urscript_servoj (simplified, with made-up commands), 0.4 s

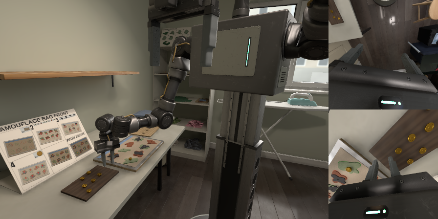R joints 9 9 7 87 48 -101 41, 431 -422 62, -1 0 -100, 99 -12 -1, 30. L joints 125 8 -112 84 -78 36 162, 550 99 540, 0 0 -100, 0 100 0, 110. Torso joints 879. Base. Camera 803 311 524, -70 -67 -23, -70 72 2
right: servoj([0.1558, 0.1623, 0.1173, 1.5111, 0.8422, -1.7568, 0.7145])
right: rq_move(186)
left: servoj([2.1844, 0.1421, -1.9619, 1.4597, -1.3565, 0.6338, 2.8361])
left: rq_move(0)
set_torso([0.879])
set_base([0.000, 0.000, 0.0000])

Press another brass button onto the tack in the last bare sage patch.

right: servoj([0.2959, 0.1162, 0.1728, 1.3171, 0.8095, -1.6569, 0.7092])
left: servoj([2.1851, 0.1424, -1.9605, 1.4620, -1.3569, 0.6340, 2.8382])
